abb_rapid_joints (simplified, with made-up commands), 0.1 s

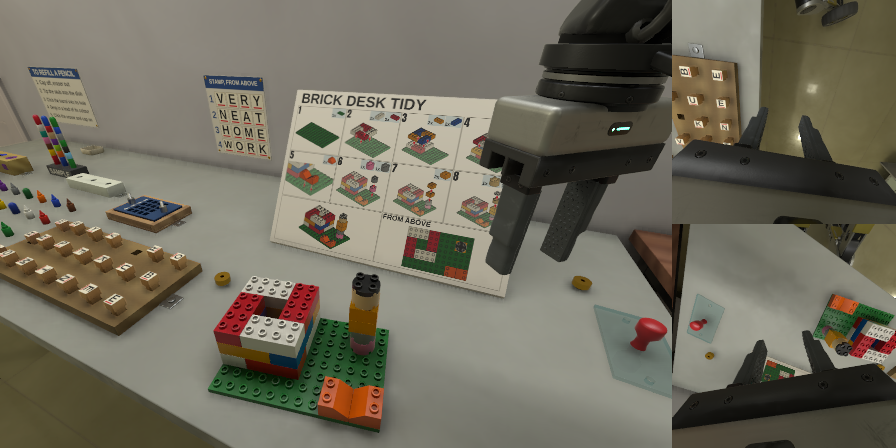R joints 122 46 -86 112 -59 105 -126, 344 -166 186, 0 1 -100, -30 95 1, 50. L joints 128 81 -103 112 -75 110 -86, 340 379 122, 0 0 -100, -87 50 0, 44. Torso joints 217. Base. Head 0 30. Camera 130 -1 335, 87 0 -50, 0 -100 0
T_ROB_R: MoveAbsJ [121.9,45.7,-86.4,111.8,-58.7,104.8,-126.3], v10, fine, tool0;
T_ROB_R: g_MoveTo 50.4;
T_ROB_L: MoveAbsJ [127.7,80.7,-103.3,112.4,-74.7,109.9,-86.3], v10, fine, tool0;
T_ROB_L: g_MoveTo 44.2;
Set_torso [217.1];
Set_base [0.0,0.0,0.0];
Set_head [0.0,30.0];

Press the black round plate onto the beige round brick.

T_ROB_R: MoveAbsJ [122.9,47.6,-87.5,112.7,-58.3,105.2,-127.5], v100, fine, tool0;
T_ROB_L: MoveAbsJ [127.7,80.6,-103.2,112.3,-74.7,110.0,-86.2], v10, fine, tool0;
Set_head [-0.1,30.0];
